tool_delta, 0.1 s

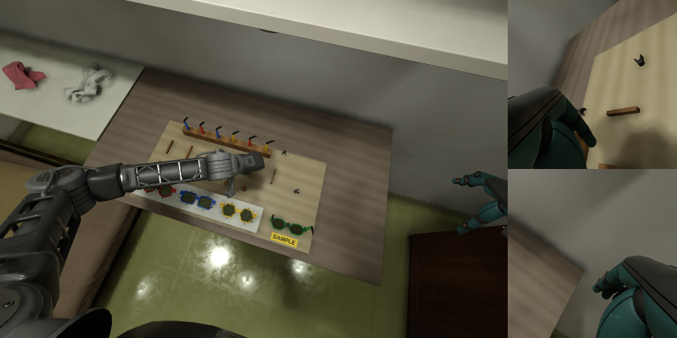R 477 480 99, 0 100 0, 30 0 96, 96, tips 15 -12 123, 21 106 124, 4 106 125, -13 107 122. L -8 735 285, -8 97 23, -94 0 -35, 18, tips 15 -24 124, 15 -70 126, 6 -44 75, -10 -40 66. Base. Head 17 69. Camera 821, 0 93 36, 100 0 0

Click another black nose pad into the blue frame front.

R500500500500500500500t500500500 L499436508497495488501t500500500i500500500m500500500r500500500
